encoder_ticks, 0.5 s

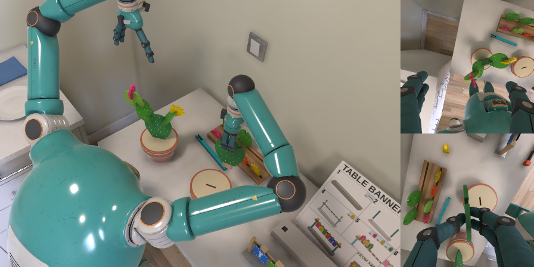R joints 122 76 -68 108 116 -105 -129, 430 -206 286, -4 -1 -100, -97 -23 4, 1, tips 0 -9 145, 12 9 146, -12 9 146. L joints 156 70 -88 84 -50 115 -35, 419 198 460, 0 -1 -100, 0 -100 1, 126, tips 0 75 145, 12 -74 147, -12 -74 147. Torso joints 417. Base. Camera -172 -526 1137, 51 38 -77, 63 -77 4
3436,2907,1276,3277,3370,853,581,1,0,-9,145,12,9,146,-12,9,146,3823,2840,1041,3005,1478,3360,1647,126,0,75,145,12,-74,147,-12,-74,147,417,0,0,2048

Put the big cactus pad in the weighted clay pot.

3410,2947,1290,3451,3409,920,637,0,0,5,137,12,-2,141,-12,-2,141,3823,2840,1041,3005,1477,3360,1647,126,0,75,145,12,-74,147,-12,-74,147,417,0,0,2048
